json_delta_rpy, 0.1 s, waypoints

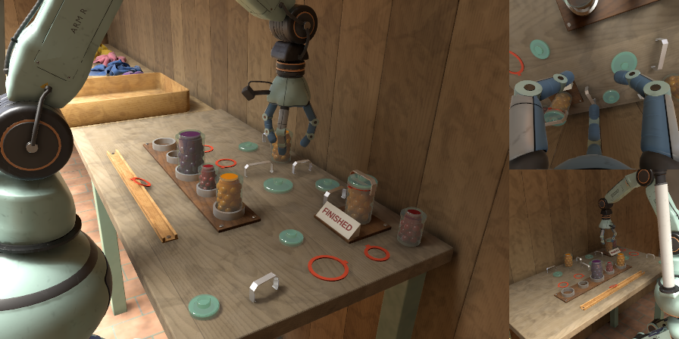R 461 3 159, 0 0 -100, 72 70 0, 65, tips 0 -41 147, 35 20 147, -35 20 147. Base. Camera -42 -721 491, 46 79 -42, 87 -50 2

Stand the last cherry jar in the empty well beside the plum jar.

{"arm": {"position": {"x": 40.5, "y": -66.3, "z": 0.9}, "rotation": {"roll": -0.4, "pitch": -0.2, "yaw": -2.7}, "thumb": {"thumb_x": 0.0, "thumb_y": -0.5, "thumb_z": 0.5}, "index": {"index_x": 0.6, "index_y": 0.2, "index_z": 0.1}, "middle": {"middle_x": -0.7, "middle_y": 0.1, "middle_z": 0.4}}, "base": {"forward": 0.6, "left": -0.2, "turn_left": 0.0}}
